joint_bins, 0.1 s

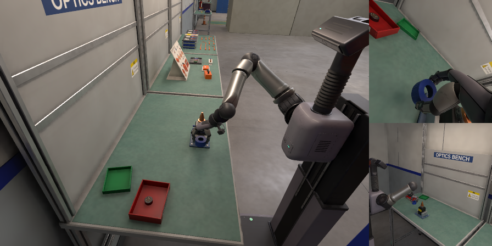R joints 133 33 46 122 72 63 -74, 479 -81 113, 0 0 -100, 96 -28 0, 46, tips 13 11 105, 20 69 105, 5 69 105, -8 34 50. Torso joints 784. Base. Camera 537 667 710, 3 -83 -56, -100 -5 3

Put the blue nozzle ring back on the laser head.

140 145 128 126 141 127 93 98 128 128 128 128 128 128 128 128 128 128 128 127 128 128 128 128
